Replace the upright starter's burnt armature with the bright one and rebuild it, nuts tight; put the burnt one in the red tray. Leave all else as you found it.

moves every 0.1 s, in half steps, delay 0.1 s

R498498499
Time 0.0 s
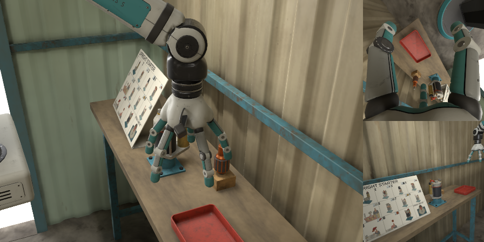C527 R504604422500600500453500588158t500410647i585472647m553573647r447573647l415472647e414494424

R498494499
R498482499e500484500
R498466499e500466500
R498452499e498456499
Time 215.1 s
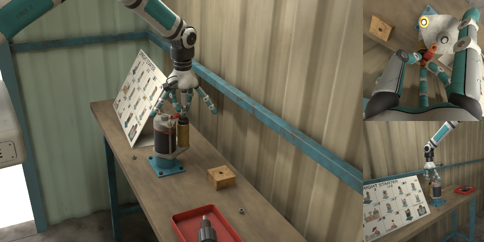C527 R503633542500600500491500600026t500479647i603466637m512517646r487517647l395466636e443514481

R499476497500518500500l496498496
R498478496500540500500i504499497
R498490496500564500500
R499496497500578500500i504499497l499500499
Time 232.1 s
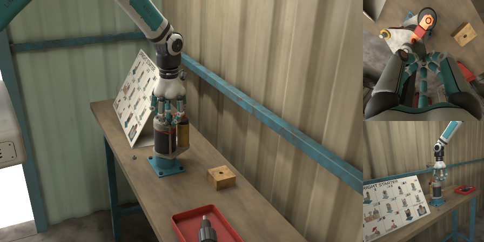C527 R492633525500600499525499403027t500478646i519494646m512516646r487517646l479493646e438501473

R499498497502396501500t500502500r500499500l501501500
R499498497500396500500i499500500
R499496497500394500500t500501500
R499498497500394500500
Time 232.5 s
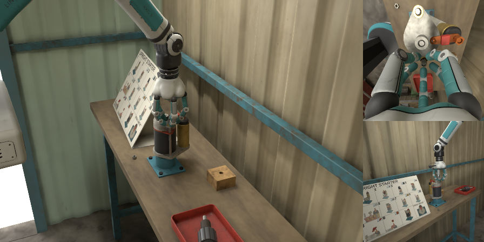C527 R492633525500600500586500449027t500478646i521493647m513518646r487517647l479493647e438501473

R499498497500396500500
R499498497500396500500
R499498497500396500500
R498498496500396500500
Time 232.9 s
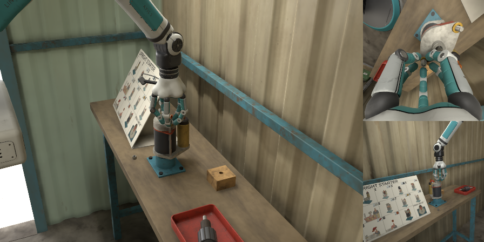C527 R492633525500600499596500527027t500479646i520493647m513518646r487517647l479494646e438501473

R498498496500396500500
R499498497502396501500
R499498497500396500500
R499498497500396500500
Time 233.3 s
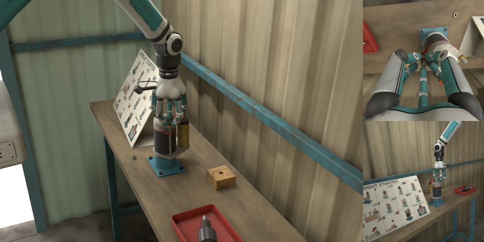C527 R492633525500600500549500587027t500479646i520493647m513518646r487517647l479494646e438501473

R498498499500396500500
R499498497500396500500
R499498497500396500500
R499498497500396500500
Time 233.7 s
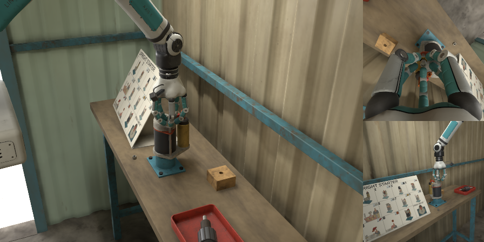C527 R492633525500600500472500596027t500479646i520493647m513518646r487517647l479494646e438501473

R499498497500394500500
R498498496500394500500
R498498496500396500500
R499496497500396500500
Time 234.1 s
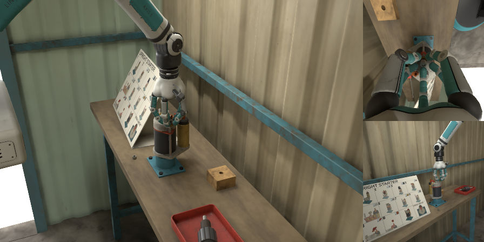C527 R492633525500600500412500547027t500479646i520493647m513518646r487517647l479494646e438501473

R499496497500396500500t500502500i497501500m499498500r502498500l502500500
R499498497502396501500t500505500i495502500m497496500r503496500l504501500
R499498497502408501500i495502500r503496500l504501500
R499498497501448498500t500505500i495502500m497496500r503496500l504501500
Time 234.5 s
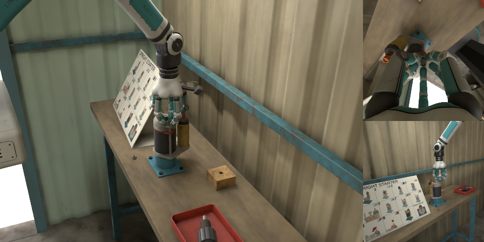C527 R492633525500600500405500470024t500481646i518494647m512516647r488516647l481494646e438501473

Rt500505500i495502500m497496500r503496500l505501500
Rt500505500i494502500m497496500r503496500l505501500
Rt500503500i499501499m497496500r504496500l505502500
R498498496500514500500t500499500i499500499m497495500r504495500l505502500
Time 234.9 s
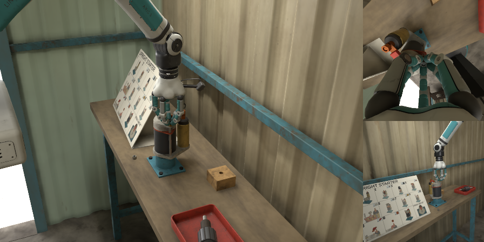C527 R492633525500600500414500449013t500486647i514496648m509512647r492511647l486495647e438500473

R498498496500552500500t500501499i497501498m499498499r502498499l502501499
R499500497500588500500t500508496i489503495m495493495r505493494l507502495
R500500496502602501500t500513494i484505492m492490492r507489491l512504492
R500498496502604501500t500515492i480506488m489486488r510484488l517505489
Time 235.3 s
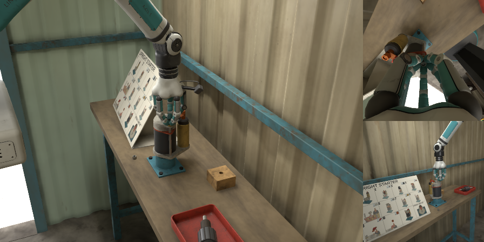C527 R492633525500600500401500483010t500486647i513496647m508510647r493510647l487496647e438500473

R499498497500606500500t500516491i479506487m488484487r511483487l519504488
R499498497500606500500t500515491m489484488
R499496497500604500500i481505488l520503488
R499496497500604500500m490485488r511482487
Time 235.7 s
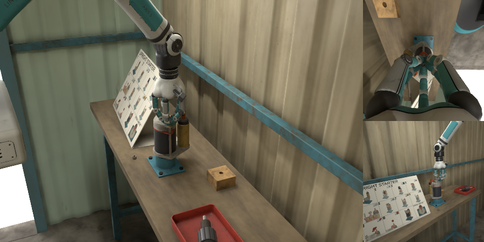C527 R492633525500600500419500559008t500487647i511497647m506509646r493510647l488497646e438501473

R499496497500604500500
R499496497500604500500
R499496497500604500500
R499496497500604500500
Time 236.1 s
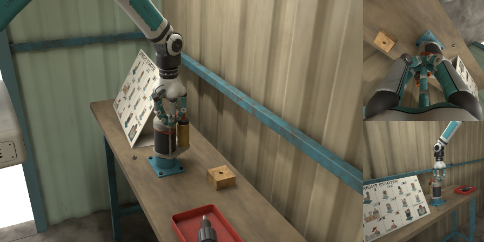C527 R492633525500600500485500599008t500487647i511497647m506509646r493510647l488497646e438501473

R498496496502606501500
R498496496503606499500l520502488
R498496496500604500500
R498496496500604500500
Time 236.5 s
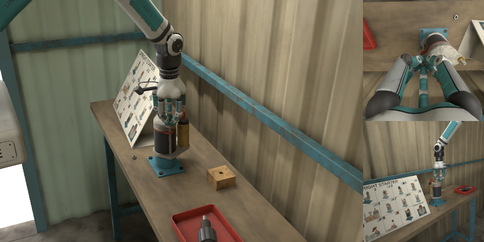C527 R492633525500600500560500580008t500487647i511497647m506509646r493510647l488497646e438501473

R498498496500604500500
R498496496500604500500
R498496496500604500500
R498498496500606500500
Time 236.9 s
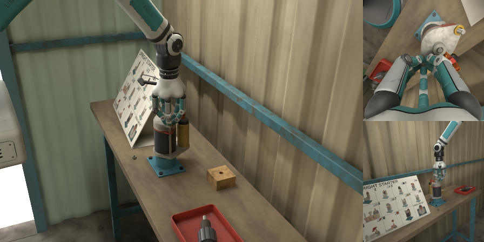C527 R492633525500600500599500513008t500487647i511497647m506510646r493510647l488497646e438501473

R498496496500606500500i480503488m490485489r510482487l520502487
R498496496500604500500
R498496496500604500500
R498496496501604498500
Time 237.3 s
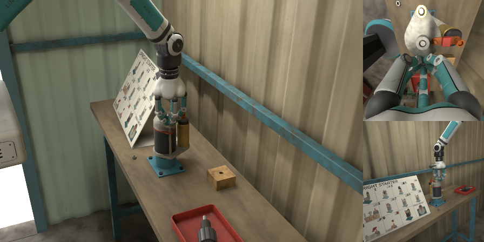C527 R492633525500600499579500438008t500487647i512497647m506510646r493509647l488496646e438501473

R498498496501604498500
R499496497500604500500
R499496497500606500500t500513493i484503490m492488491r508486490l516501490
R499498497500606500500t500505498i494501497m497495497r503494497l506501497
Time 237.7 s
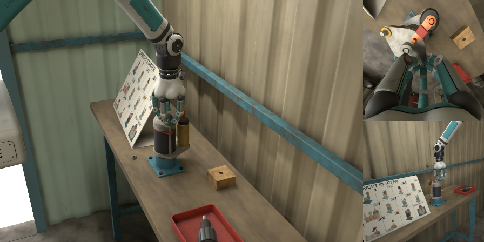C527 R492633525500600500512500401008t500487647i512497647m507509646r493509647l488496646e438501473

R499496497500602500500t500499500i501500500m500501500r500501500l500501500
R499496497500568500500m500501500l499500500
Rm500501499r500500499
R499498497500470500500t500499499i501500499m500500499r499500499l500499499
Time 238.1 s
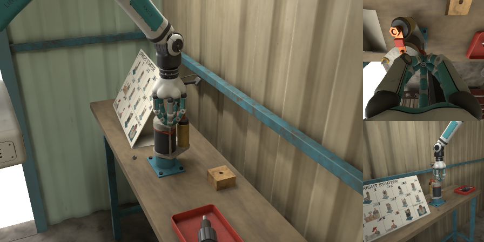C527 R492633525500600500446500416012t500485648i513496648m508511647r493511647l486497647e438501473

R499498497500422500500t500498499i502499499m501502499r498501499l498498499
R498498496500400500500t500494499i507497499m504505500r496506499l494497499
R498498496500396500500t500493500i509496499m506507500r495507500l493497500
R499498497502396501500t500495500i506498500m504505501r496505500l495498501
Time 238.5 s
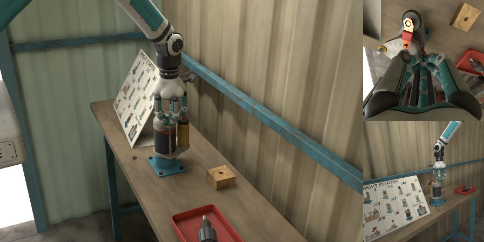C527 R492633525500600499489499401016t500483646i515496646m509513646r491512646l484495646e438501473

R499498497502394501500t500498500i502499501
R499498497500394500500
R499498497500396500500i499500500
R499498497500396500500
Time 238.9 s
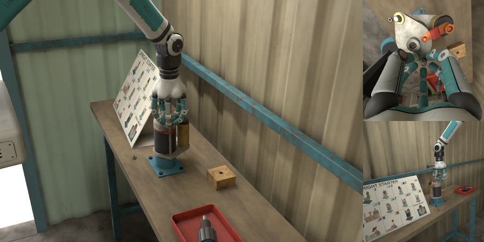C527 R492633525500600500564500423028t500478646i521493647m513518647r487517646l479493647e438501473

R499498497500396500500
R499498497500396500500
R499498497500396500500
R498498496500396500500
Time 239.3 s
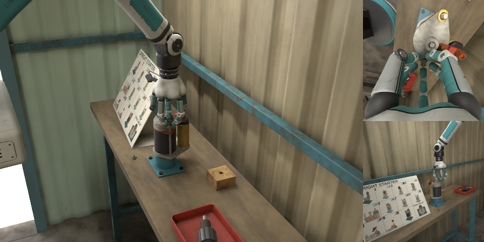C527 R492633525500600499600500491028t500478646i520493646m513518647r487517646l479493647e438501473

R498498496500396500500
R499498497500396500500
R499498497500396500500
R499498497500396500500
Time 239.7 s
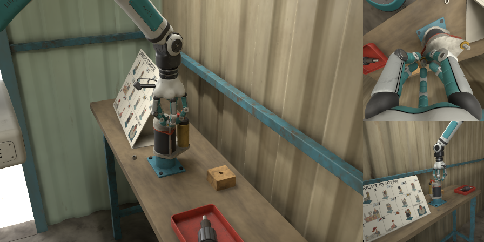C527 R492633525500600500576500564028t500478646i520493646m513518647r487517646l479493647e438501473

R499496497500394500500
R499496497500394500500
R499498497500396500500
R499498497500396500500
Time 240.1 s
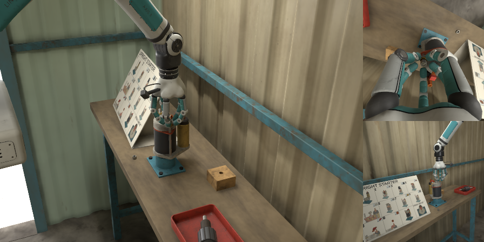C527 R492633525500600500507500600028t500478646i520493646m512518647r487517646l479493647e438501473

R499498497500396500500
R498498496500396500500
R498498496500396500500
R499498497500396500500
